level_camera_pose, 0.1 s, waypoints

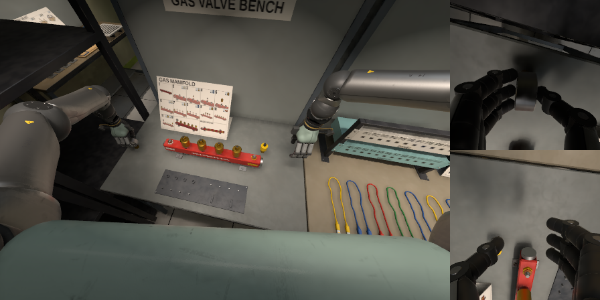R 313 569 377, -1 100 -1, -3 -1 -100, 56, tips 0 -37 145, 23 36 147, 0 36 147, -23 36 147. L -515 687 500, 0 100 1, 3 -1 100, 23, tips 0 21 145, 23 -18 147, 0 -20 147, -23 -20 147. Base. Head 2 57. Camera 747, 0 84 54, 100 0 0
R578642344499600499497499400056t500500500i500500500m500500500r500500500 L371672375500600501503499600023t500500500i500500500m500500500r500500500 B500500500 E500500

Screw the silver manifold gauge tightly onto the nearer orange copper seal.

R578642344499600499497499400057t500499500i500500499 L371672375500600501503499600012t500495500i500503500m500505500r500505500 E500498
